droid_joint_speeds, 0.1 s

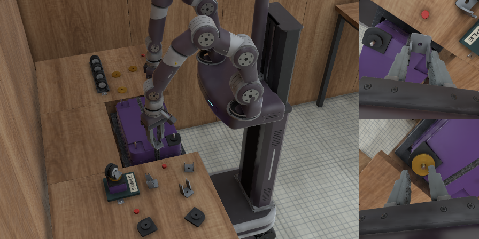R joints 4 13 26 129 -1 11 28, 315 -207 81, 1 0 -100, 52 86 0, 33. L joints -6 11 34 102 -1 32 -60, 401 154 119, 1 1 -100, 92 39 1, 37. Torso joints 704. Base. Camera 643 1355 1273, -20 -72 -66, -96 28 -1

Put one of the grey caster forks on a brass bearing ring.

[0.82, 0.11, -0.06, -0.15, 0.09, 0.17, -0.39, 0.64, -0.67, 0.02, -0.02, -0.02, -0.02, 0.02, 1.45, 0.71, 0.000, 0.000, 0.000, 0.00]
